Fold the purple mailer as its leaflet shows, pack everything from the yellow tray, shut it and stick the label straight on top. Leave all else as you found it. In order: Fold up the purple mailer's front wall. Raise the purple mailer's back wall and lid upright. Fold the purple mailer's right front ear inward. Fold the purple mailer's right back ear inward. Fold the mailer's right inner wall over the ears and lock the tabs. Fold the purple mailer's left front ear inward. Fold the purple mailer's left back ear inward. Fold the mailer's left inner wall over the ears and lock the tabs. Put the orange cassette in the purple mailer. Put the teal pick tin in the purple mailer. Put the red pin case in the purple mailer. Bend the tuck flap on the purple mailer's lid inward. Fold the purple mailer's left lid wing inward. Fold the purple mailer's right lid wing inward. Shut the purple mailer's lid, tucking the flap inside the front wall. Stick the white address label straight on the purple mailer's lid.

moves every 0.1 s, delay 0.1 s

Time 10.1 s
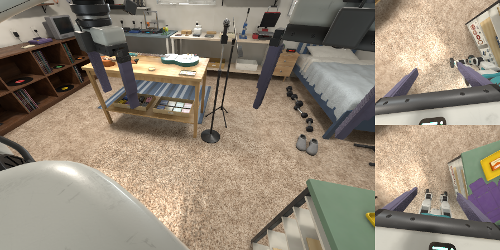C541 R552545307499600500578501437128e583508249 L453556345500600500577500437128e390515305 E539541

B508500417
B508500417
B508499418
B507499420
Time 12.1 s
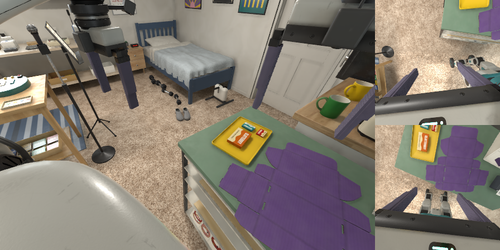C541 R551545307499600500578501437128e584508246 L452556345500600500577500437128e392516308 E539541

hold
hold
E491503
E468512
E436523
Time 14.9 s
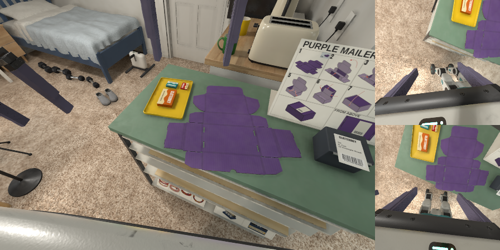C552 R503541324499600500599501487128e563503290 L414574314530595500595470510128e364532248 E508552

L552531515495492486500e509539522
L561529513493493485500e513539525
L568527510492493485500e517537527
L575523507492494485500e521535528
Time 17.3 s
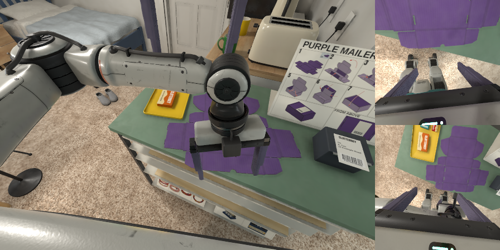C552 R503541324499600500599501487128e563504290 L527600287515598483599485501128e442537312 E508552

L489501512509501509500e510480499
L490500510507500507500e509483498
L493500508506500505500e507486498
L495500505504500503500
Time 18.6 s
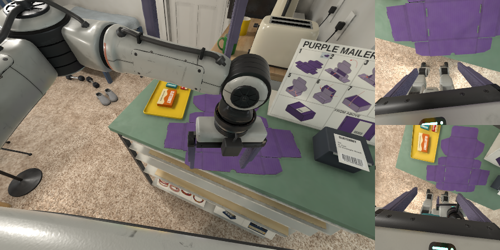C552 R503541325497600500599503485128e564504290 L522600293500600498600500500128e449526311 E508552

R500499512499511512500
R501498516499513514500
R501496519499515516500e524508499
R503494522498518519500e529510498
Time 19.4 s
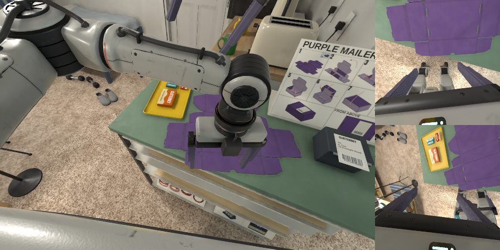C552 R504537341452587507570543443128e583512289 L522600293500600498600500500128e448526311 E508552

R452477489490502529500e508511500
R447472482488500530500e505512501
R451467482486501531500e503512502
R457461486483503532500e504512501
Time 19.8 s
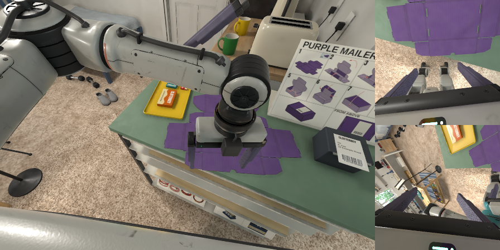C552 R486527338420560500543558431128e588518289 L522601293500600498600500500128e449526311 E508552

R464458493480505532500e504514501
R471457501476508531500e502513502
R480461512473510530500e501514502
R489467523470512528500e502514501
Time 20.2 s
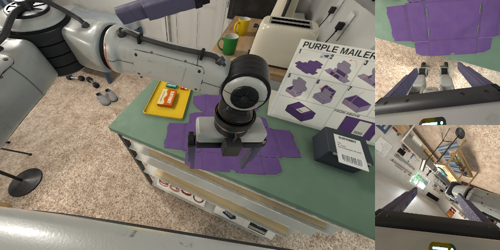C552 R470509335401516497511547412128e589523290 L522601293500600498600500500128e449526311 E508552

R497479534467515525500e504514500
R503493542464517522500e504513500
R508510548462518518500e503514500
R511529550460518514500e501516501
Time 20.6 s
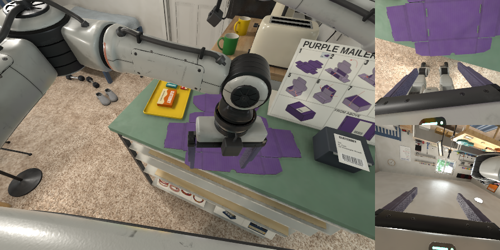C552 R468499349404482520480497402128e590528290 L522600293500600498600500500128e449526311 E508552

R514547548458518511500
R515565540457518507500e502514500
R516581529457518503500e503513499
R518593517456517499500e504512498
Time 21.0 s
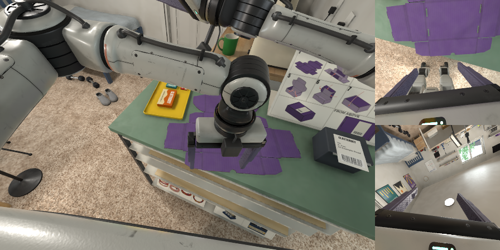C552 R474519369417490555462437432128e591534290 L522601293500600498600500500128e449526311 E508552

R529594510455517498500e506510497
R545590507455520499500e511510494
R562582504455523501500e515509492
R569574496456525502500e518506490
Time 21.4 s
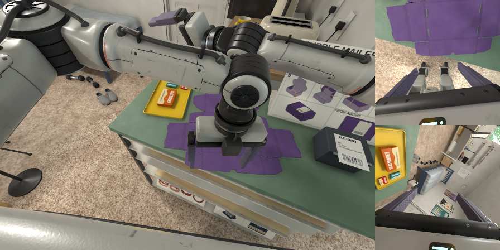C552 R487559375435534568452412498128e594540288 L522600293500600498600500500128e449526311 E508552

R568567485457524502500e517505490
R560558474460521502500
R551549465463519502500
R543539460465517502500
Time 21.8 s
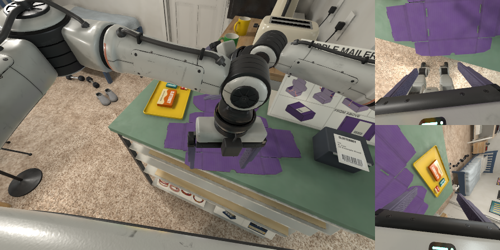C552 R516589369454572552467432565128e603543283 L522600293500600498600500500128e448526311 E508552

R536528460469515503500
R530516463473513504500
R524507468476512504500
R519499475480511504500
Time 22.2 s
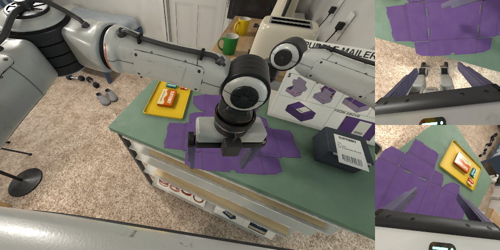C552 R532602351459588524489469595128e609545278 L522601293500600498600500500128e448526311 E508552

R514494481485509504500
R511492485488507504500
R508493489491506503500
R506495493494504502500
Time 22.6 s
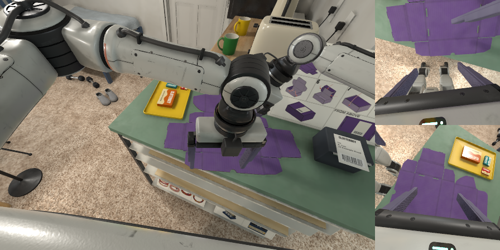C552 R539601341455589508504494600128e612544275 L522601293500600498600500500128e448526311 E508552

R503497497497502501500
hold
R500500500499500500500
R500500500
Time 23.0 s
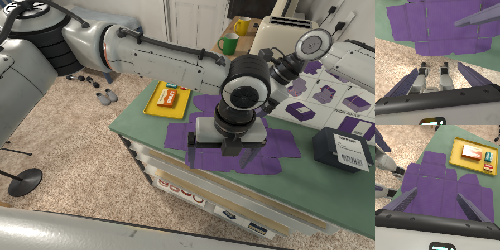C552 R540599339453588504508500600128e613544274 L522601293500600498600500500128e448526311 E508552

hold
R500502500501500500460 L500502500500500500460
R500511500501500500460 L500511500500500500460
R500523500500500500460 L499523500500500500460
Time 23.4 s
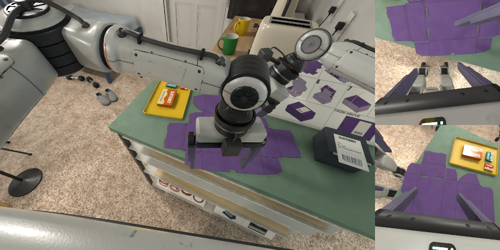C552 R540599339453588504508500600128e613544274 L522601293500600498600500500128e449526311 E508552

R500535501 L499534501
R500541501500500500460 L499539501500500499460
R500538501501500500460 L499535500501500499460
R500532501501500500460 L499528500501500500460
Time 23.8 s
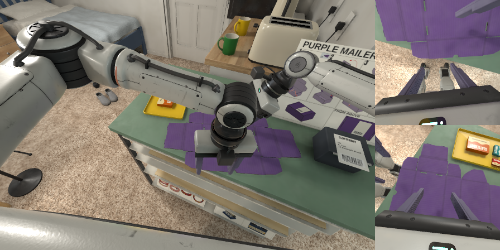C552 R540613340453588504508500600085e612550274 L521614293500600498600500500076e449534311 E508552

R500523500500500500467 L499516500500500500475
R500516500
R500512500e499502500
R500511500e499501501
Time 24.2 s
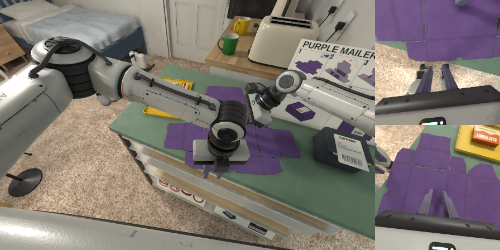C552 R540624340453588504508500600030e611556273 L521622293500600498600500500030e449538311 E508552

R500511500 Le501497500
hold
hold
hold
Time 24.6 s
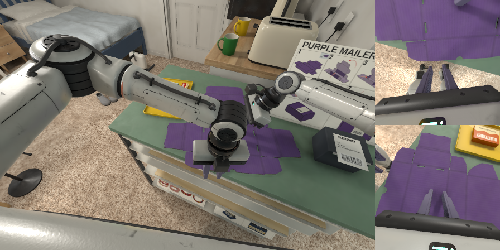C552 R540624340453588504508500600030e611555274 L521622294500600499600500500030e449537312 E508552

hold
hold
R500511500 L501500503
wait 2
L500501501
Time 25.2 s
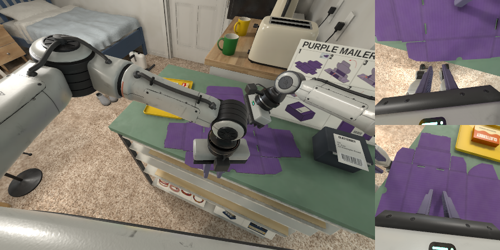C552 R540624340453588504508500600030e611555274 L521622294500600499600500500030e449537312 E508552

hold
R500512500
R501514499 L500505501
R502516498 L500509501
R502517497 L501511502
L501510502
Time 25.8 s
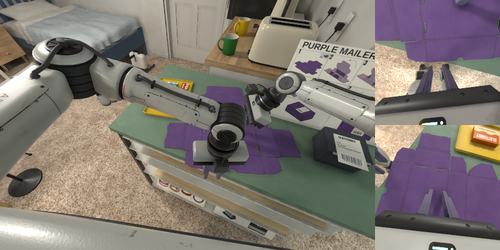C552 R541624341452588504508499600030e611555274 L521624294500600499600500500030e450538312 E508552

L501506506
L501502509
L501501511
L501500514
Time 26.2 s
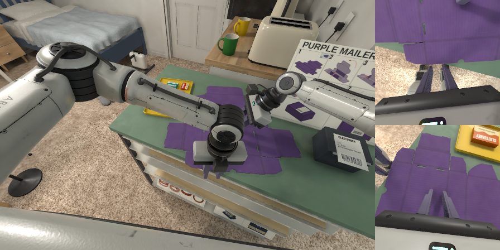C552 R541624341452588505508499600030e611555274 L521626295500600498600500499030e450540312 E508552

L501499514501499497500
L502498514502499493500
L502497514504498492500
L502495514504497492500
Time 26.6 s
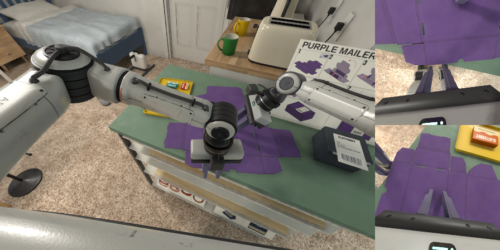C552 R541624341452587505508499600030e611555274 L521626296505600495600495497030e447541312 E508552

L502494514504497492500
L502493514505498492500
L502492514505501494500
L501496510504505497500e494494500
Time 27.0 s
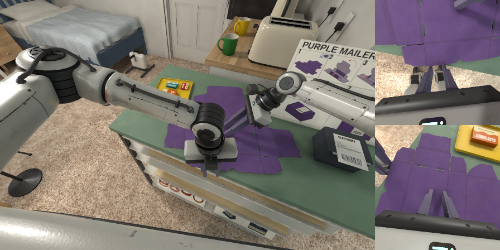C552 R541624341452588505508499600029e611555274 L521625297515599498599485497030e440542312 E508552

L500499509504507498500e498494500
L500499509505507499500
R501517496 L501498508506503499500
L501496508507500500500
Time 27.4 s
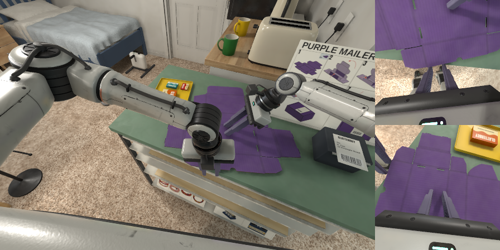C552 R541624341452588505509499600029e611555274 L521625297517599501598484486030e438540312 E508552

L502494508508499500500
L502494508508499500500
L502494509508498501500
L502493510509498502500
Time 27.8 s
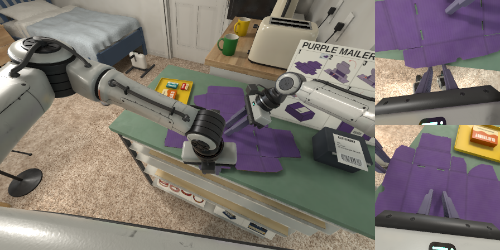C552 R541624341452588505509499600029e611555274 L521623298516598510598485486030e440538312 E508552

L502492512510498503500
L502491514509498503500
L503490520508497505500
L504488527506496507500
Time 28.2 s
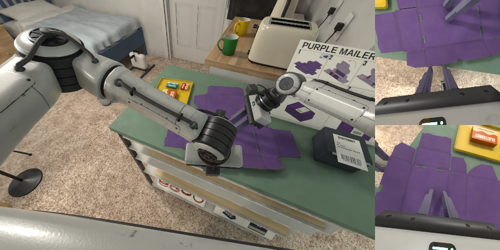C552 R541624341452588506509499600029e611555274 L521620300511597521599492488030e446535312 E508552

L505489534502497506500
L503492535497498504500e502493499
L502496533496498502500e498497500
L502499531496499501500e498500500
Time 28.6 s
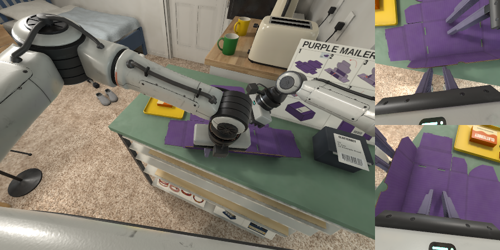C552 R541623341452588506509498600029e611555274 L523614311502598520600499491030e450530312 E508552

L502505529
L502511529
L501515525
L501517518
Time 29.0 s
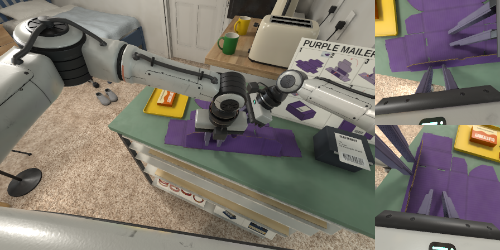C552 R541623341452588506509498600029e611555274 L524616321502599517600500491030e449531312 E508552

L500512510
hold
hold
hold
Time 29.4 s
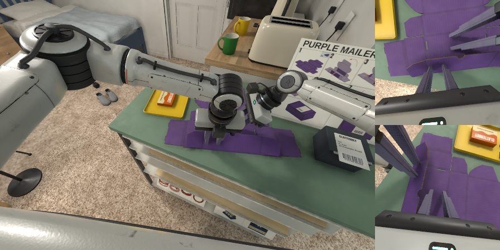C552 R541623342452588506509498600028e612555274 L524618324502598517600499490030e450533312 E508552

hold
hold
hold
L499498497498499501500
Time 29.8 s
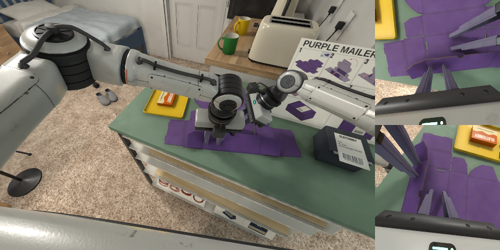C552 R541623342452588506509498600028e612555274 L524618324502598518600499490030e449533312 E508552

L498489488496499501500
L498487481
L498489478
L498491483
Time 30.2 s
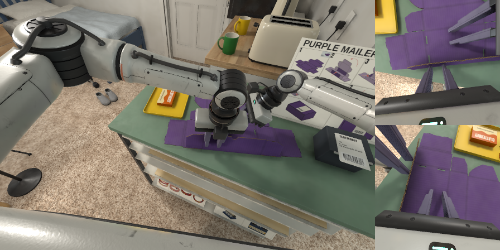C552 R541623341452588506509498600029e612555274 L523613317502599514600500491030e449531312 E508552

L499490489
L499484493
L499479496499500500503
L499480501
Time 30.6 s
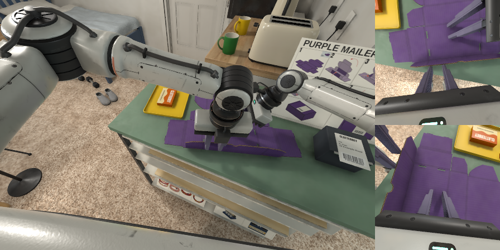C552 R541623341452588505509499600029e611555274 L522607312502599514600500491030e448528312 E508552

L497485505498501500508e495489499
L495490512497502499500
L493494519497503499520
L489497528495503499500
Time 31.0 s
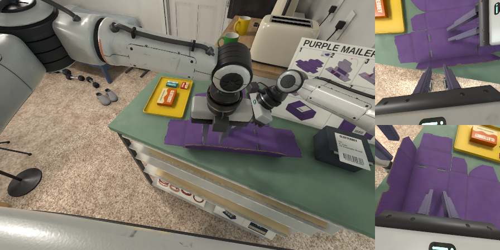C552 R541623341452588506509498600029e611555274 L521601315503599512599498489048e445524311 E508552

L486498537494504498510
L484502544494505498500
L485507548494504498504
L488514549496503499500
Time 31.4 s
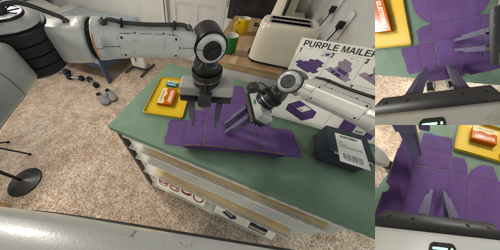C552 R541623341452588506509498600029e612555274 L514600332506600503598495483064e438527312 E508552

L490520549498502499500e509512501
L492525545
L495525540
L497523530
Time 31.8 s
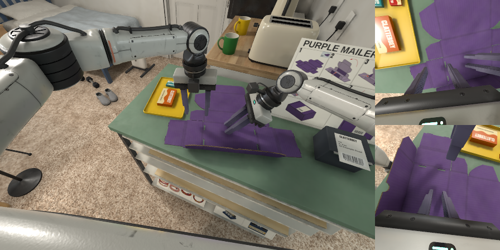C552 R541623341452588506509498600029e611555274 L510609351507600498598492481064e441534312 E508552

L499519521
L500520511
L501521505
L500515502
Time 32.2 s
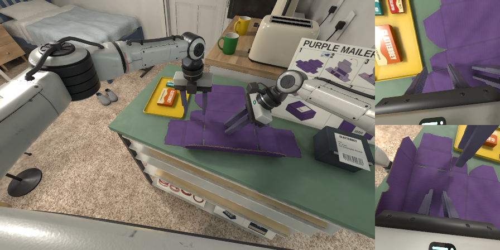C552 R541623341452588505509499600029e611555274 L509618358507600499598492481064e447540312 E508552

hold
hold
L501501501
L501502502
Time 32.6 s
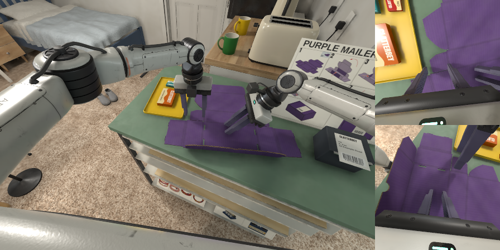C552 R541623341452588506509499600029e611555274 L509620359507600499598493481064e447542312 E508552

R501519494 L502505503500501501500
R501520495 L503509505500502501500
L503511505500502501500
L503510506500502501500
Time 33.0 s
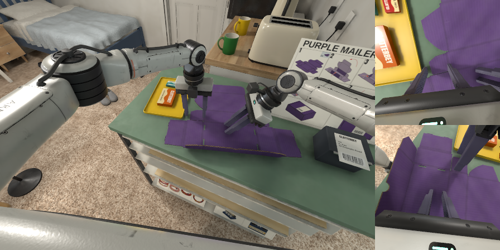C552 R541623342452587505509499600029e611555274 L510622360506600499598494479064e450543312 E508552

L507507504
L510504502
L511502500
L510502501501500499500
